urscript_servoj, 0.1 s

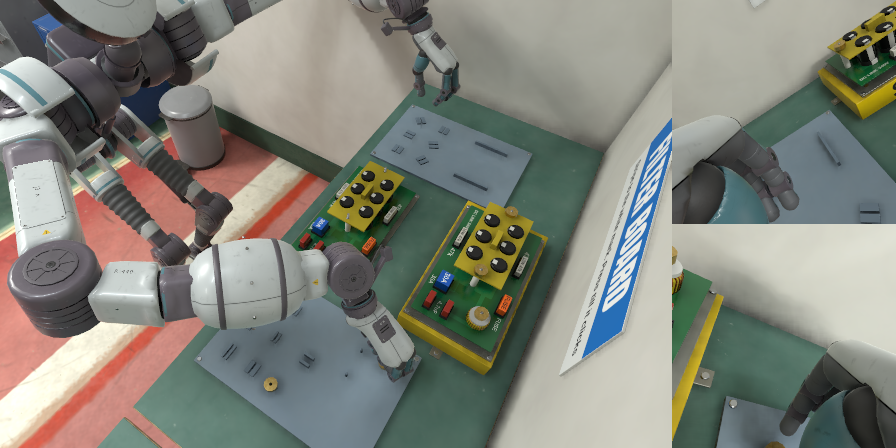R joints 134 32 -103 80 60 -70 76, 968 -166 841, 2 -1 -100, 94 -34 2, 19, tips 21 31 153, 23 87 155, 8 54 93. L joints 148 81 -99 108 79 -67 30, 726 486 975, 1 -1 -100, -100 0 -1, 29, tips 22 -33 153, 34 -82 155, 9 -83 154. Torso joints 269. Base. Camera 1031 -477 1721, -31 50 -81, 84 54 2
servoj([2.3306, 0.5658, -1.7971, 1.4023, 1.0477, -1.2131, 1.3350]) # right
rq_move(214) # right
set_thumb([0.021, 0.031, 0.153]) # right
set_index([0.023, 0.087, 0.155]) # right
set_middle([0.008, 0.054, 0.093]) # right
servoj([2.5798, 1.4107, -1.7230, 1.8862, 1.3841, -1.1705, 0.5219]) # left
rq_move(193) # left
set_thumb([0.022, -0.033, 0.153]) # left
set_index([0.034, -0.082, 0.155]) # left
set_middle([0.009, -0.083, 0.154]) # left
set_torso([0.269])
set_base([0.000, 0.000, 0.0000])

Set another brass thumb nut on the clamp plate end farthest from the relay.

servoj([2.3178, 0.5655, -1.7968, 1.4020, 1.0356, -1.2070, 1.3419]) # right
rq_move(226) # right
set_thumb([0.021, 0.035, 0.153]) # right
set_index([0.023, 0.083, 0.154]) # right
rq_move(192) # left
set_middle([0.009, -0.082, 0.154]) # left
set_base([0.000, 0.000, -0.0005])
